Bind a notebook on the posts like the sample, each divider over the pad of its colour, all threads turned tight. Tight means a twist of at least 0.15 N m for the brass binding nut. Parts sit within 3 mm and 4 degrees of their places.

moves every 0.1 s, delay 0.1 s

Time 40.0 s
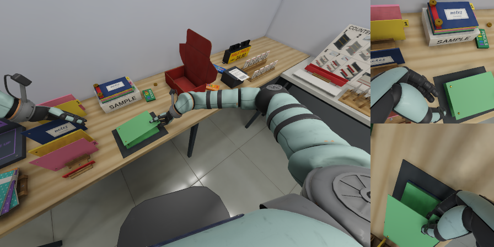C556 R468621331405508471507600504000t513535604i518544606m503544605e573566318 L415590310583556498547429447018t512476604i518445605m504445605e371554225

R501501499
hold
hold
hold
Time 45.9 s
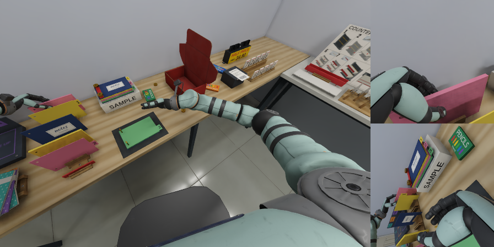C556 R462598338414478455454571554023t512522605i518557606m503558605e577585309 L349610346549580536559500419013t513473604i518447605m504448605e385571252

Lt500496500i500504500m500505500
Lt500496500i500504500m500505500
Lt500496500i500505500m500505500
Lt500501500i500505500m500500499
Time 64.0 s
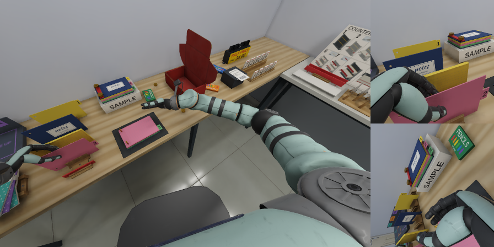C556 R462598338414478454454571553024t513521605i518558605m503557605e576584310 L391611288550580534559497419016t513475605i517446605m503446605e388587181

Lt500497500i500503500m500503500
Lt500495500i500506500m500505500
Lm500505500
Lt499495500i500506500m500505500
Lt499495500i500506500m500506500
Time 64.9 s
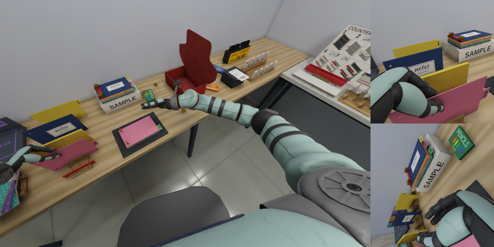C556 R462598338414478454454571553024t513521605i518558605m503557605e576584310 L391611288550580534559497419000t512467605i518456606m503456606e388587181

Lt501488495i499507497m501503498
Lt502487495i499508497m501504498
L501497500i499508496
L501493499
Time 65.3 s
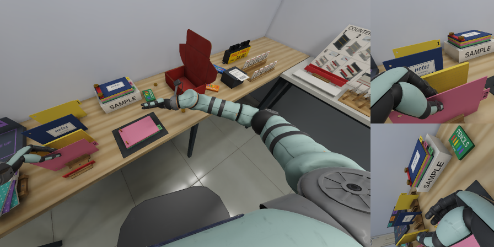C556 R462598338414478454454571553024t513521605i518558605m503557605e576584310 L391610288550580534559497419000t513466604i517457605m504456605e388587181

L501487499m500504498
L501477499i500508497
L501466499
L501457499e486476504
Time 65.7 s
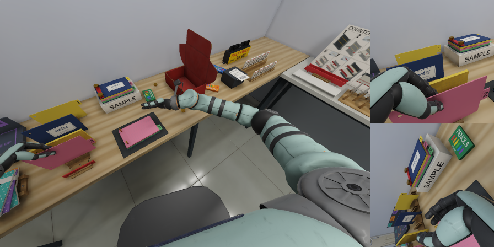C556 R462598338414478454454571553024t513521605i518558605m503557605e576584310 L391601288550580534559497419000t513466604i518457605m504456605e384580181

L501451500e485473506
L502448500
L503450502500501499500
L512464511495500496500
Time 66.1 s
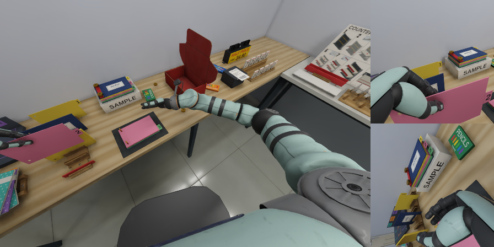C556 R462598338414478454454571553024t513521605i518558605m503557605e576584310 L391579289550580533559497419000t513466604i518457605m504456605e378566184

L521480522490499492500
L525494527488499490500
L525503527488499490500e492451540
L522505525489498491500e495471541
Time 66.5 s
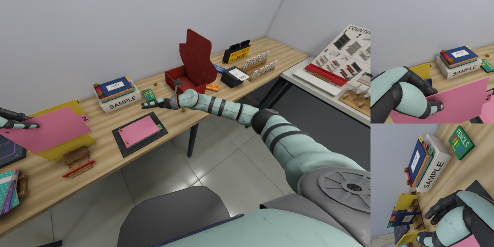C556 R462598338414478454454571553024t513521605i518558605m503557605e576584310 L401576299561577520558475422000t513466604i518457605m504456605e372544199

Re500500499 L520505523490497492500e495503541
L522506522490498492500e497525546
L525507526488498490500
L528507530487498490500
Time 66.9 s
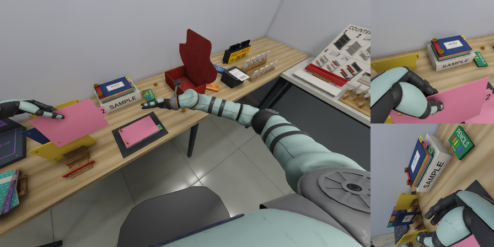C556 R462598338414478454454571553024t513521605i518558605m503557605e576584310 L411579310571570510555453431000t513466604i518457605m504456605e370550219

L530507531487499490500
L530507530487499490500
L525505525489498491500
L519503518492498494500
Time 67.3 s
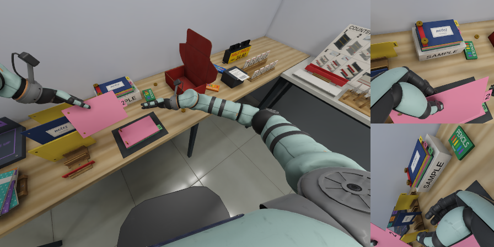C556 R462598338414478454454571553024t513521605i518558605m503557605e576584309 L423583323581559498548433444000t513466604i518457605m504456605e375556240

L510501509496499497500
hold
hold
hold
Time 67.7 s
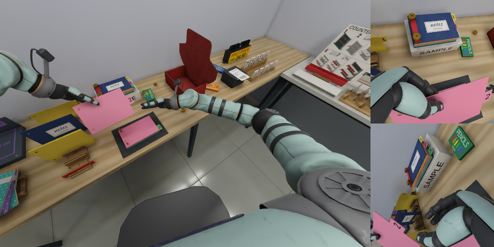C556 R462598338414478454454571553024t513521605i518558605m503557605e576584310 L425583325582557496546429447000t513466604i518457605m504456605e377557244

L501499499
R498497497500501500500
R492493492500502499500
R488490489500503498500
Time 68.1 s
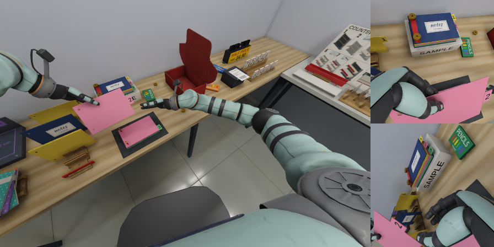C556 R461597336413479455455571554024t513521605i518558605m503557605e576582311 L425583325582557497546429446000t513466604i518457605m504456605e377557244

R486490487500504498500
R486490488500503498500
R487492490 L501498499
R486495492
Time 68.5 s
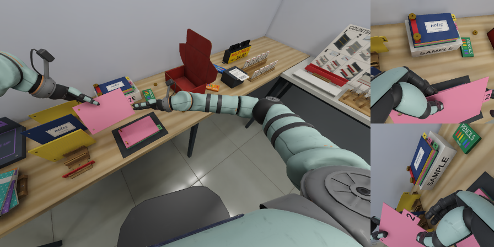C556 R454594332411481459459572555024t513521605i518558605m503557605e573573316 L425583326582557497546429446000t513466604i518457605m504456605e377557244

R486495492
R489495494
R495497496
hold
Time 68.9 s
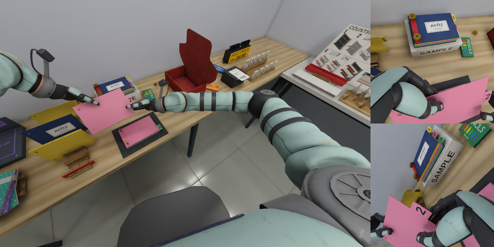C556 R449593330411481459459573555024t513521605i518558605m503557605e569570317 L425583325582557497546429446000t513466604i518457605m504456605e377557244

hold
Rt500506500i499495500m500495500
hold
Rt500506500i500494500m500495500
Rt500506500i500494500m500495500
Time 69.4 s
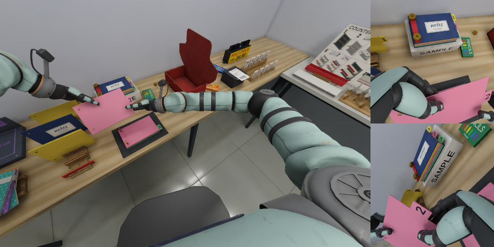C556 R449593330411481459459572555013t513527605i518552606m504552605e569570317 L425583325582557497546429446000t513466604i518457605m504456605e377557244

Rt500505500i500494500m500495500
Rt500506500i500494500m500495500
Rt500506500i500494500m500494500
Rt500506500i500494500m500494500
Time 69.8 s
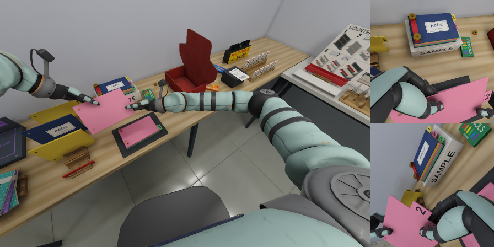C556 R449593330411481459459572555002t513532605i518546606m504547606e569570317 L425583325582557497546429446000t513466604i518457605m504456605e377557244

Rm500496499
Rt500506498i500496498m500499499
Rt501511495i499493497m500498498
Rt501515494i499492496m500497498
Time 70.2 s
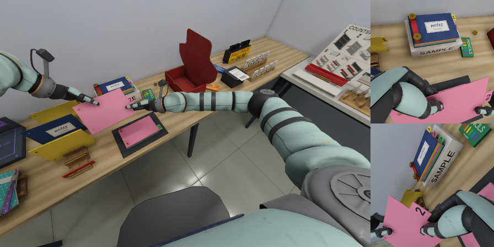C556 R449593330411481459459572555000t513534605i518544606m503545605e569570317 L425583325582557497546429446000t513466604i518457605m504456605e377557244

Rt501513494
Rt501514495i499490496m500495498 Lt501493498i499504498m500502499
Lt500499500i500501500m500501500
Lt500501500i500499500m500499500
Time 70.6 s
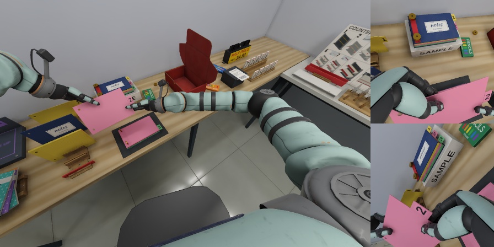C556 R449593330411481459459572555000t513535605i517544606m503545605e569570317 L425583325582557497546429446000t513467604i518456606m504456605e377557244

Lt500502500i500499500m500498500
L498497499t500502500i500498500m500497500
L494494499t500502500i500497500m500497500
L488490499t500508500i500491500m500492500
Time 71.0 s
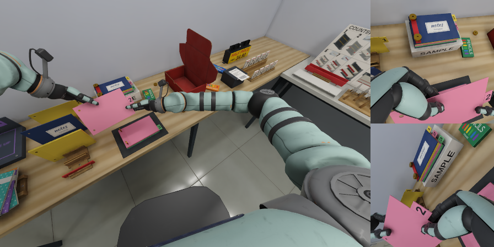C556 R449593330411481459459572555000t513535605i517544606m503544605e569570317 L423582325582557497546429446004t513469604i518454606m504452605e377556243

L483488497i500491500m500492500
R503500499498500499500 L483494492
R508504500495501496500 L489505483500499500500
R513509501492501493500 L495514476
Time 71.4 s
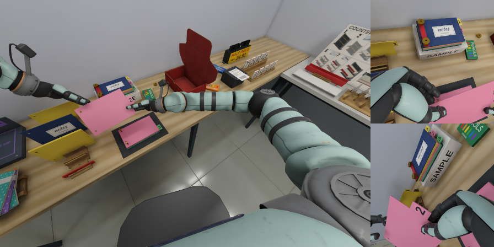C556 R451594330410482460461576553000t513535605i517544606m503544605e570568318 L417581322582556497547429447018t513476604i518445606m504445605e374554238

R518513501488501490500 L497518474
R521516502486501489500 L497517477500499500500
R522517503486501488500e508490501 L498513481e497506483
R522518503485501488500e506490501 L500508487
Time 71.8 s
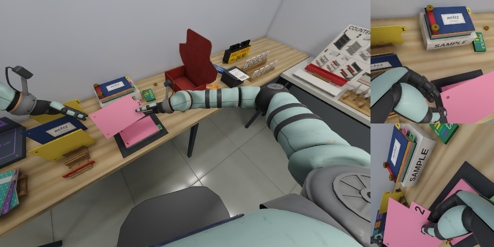C556 R459602332407490464476590537000t513535605i517544606m503544605e574564319 L415589312582557499547430447018t513476604i518445606m504445605e372556228

R522517504486501488500e505493500
R522516504486501488500
R522517504486501488500
R520516503487501489500 L501499499
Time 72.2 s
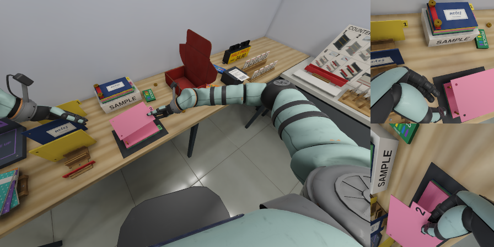C556 R469611334405500467494599516000t513535605i517544606m503544605e576561319 L415590311583556498547429447018t513476604i518445606m504445605e372556226

R516512502490501491500
R511507501493501494500
hold
R501499500
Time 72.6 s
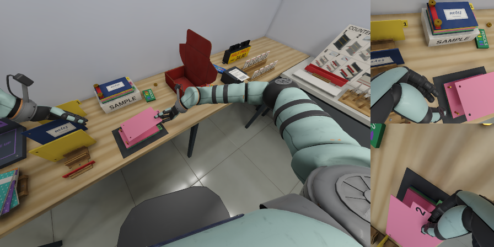C556 R473616335405505468504600505000t513535605i517544606m503544605e577560319 L415591311583556498547429447018t513476604i518445606m504445605e372556226

hold
L501498499
R499499497
R494501494501500501500
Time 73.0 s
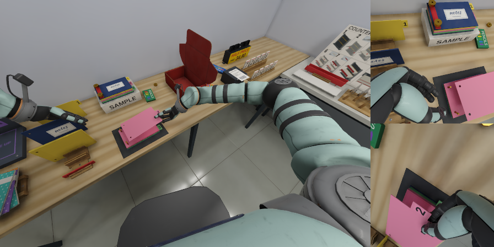C556 R472616335405505468504600505000t513535605i517544606m503544605e576561319 L415591311583556498547429447018t513476604i518445606m504445605e372556226

R490503492502501501500
R488504491502501501500
R491503493
R496503496501500501500
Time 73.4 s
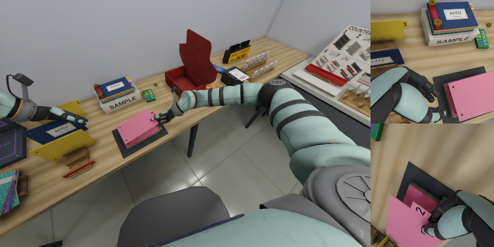C556 R468618332405505469503600507000t513535605i517544606m503544605e573562319 L415591311583556498547429447018t513476604i518445606m504445605e372556226

R500502498
R501502499
R501503500
R501503499
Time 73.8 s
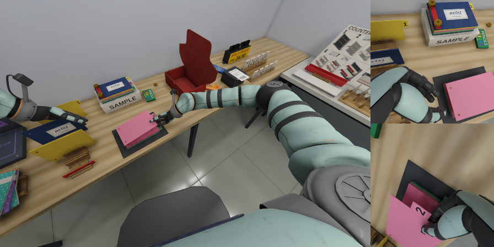C556 R468620332405504469502600508000t513535605i517544606m503544605e572564319 L415591311582556498547429447018t513476604i518445606m504445605e372556226

R501502499
hold
hold
hold
